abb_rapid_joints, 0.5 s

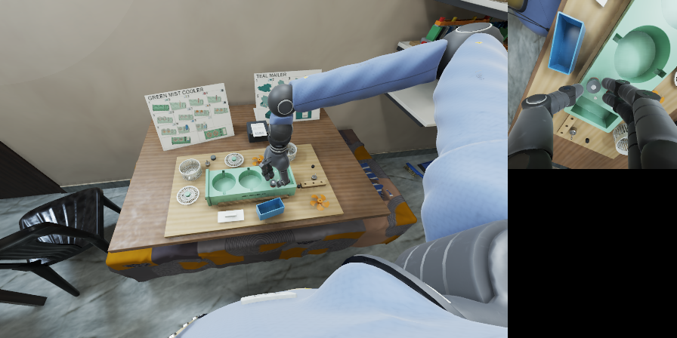R joints 97 50 -112 127 -74 -7 145, 578 -261 933, 0 0 -100, 94 34 0, 32, tips 0 -27 177, 15 25 178, -15 30 180. Torso joints 781. Base. Head -18 50. Camera 130 -31 1592, 61 -19 -77, -30 -95 0
MoveAbsJ [96.8,50.4,-112.4,127.0,-74.0,-6.9,144.9], vmax, fine, tool0;
g_MoveTo 31.8;
Set_thumb [0.0,-26.8,176.6];
Set_index [15.2,25.2,178.5];
Set_middle [-15.2,29.8,179.7];
Set_torso [780.7];
Set_base [0.0,0.0,0.0];
Set_head [-17.6,49.7];

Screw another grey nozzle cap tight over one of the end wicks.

MoveAbsJ [98.3,50.1,-114.7,126.8,-72.2,-6.6,93.5], vmax, fine, tool0;
g_MoveTo 31.0;
Set_thumb [0.0,-27.1,176.5];
Set_index [15.2,25.8,178.4];
Set_middle [-15.2,27.2,178.1];
Set_torso [783.0];
Set_base [0.0,0.2,0.0];
Set_head [-17.7,49.7];
